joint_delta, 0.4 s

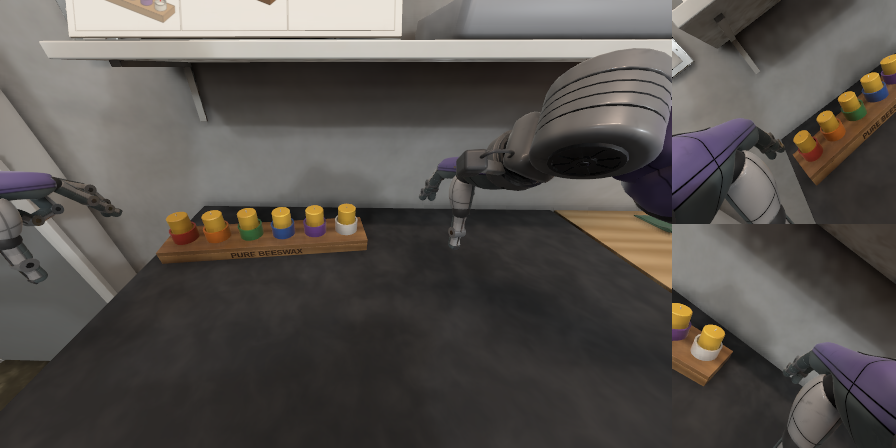R joints 143 60 -87 126 -117 77 -114, 547 -178 125, 17 1 -99, 98 4 17, 96, tips 15 -13 123, 24 106 124, 7 106 125, -10 40 66. L joints 145 98 -85 125 82 -64 24, 475 374 132, 20 -2 -98, -97 9 -20, 96, tips 15 12 123, 24 -106 124, 7 -106 126, -10 -40 66. Torso joints 236. Base. Head 0 35. Camera 224 0 334, 82 0 -57, 0 -100 0

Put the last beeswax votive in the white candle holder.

R493658526541535462394500t500500500i500500500m500500500r500500499 L500500500500499499501500t500500500i500500500m500500500r500500499 B500500500
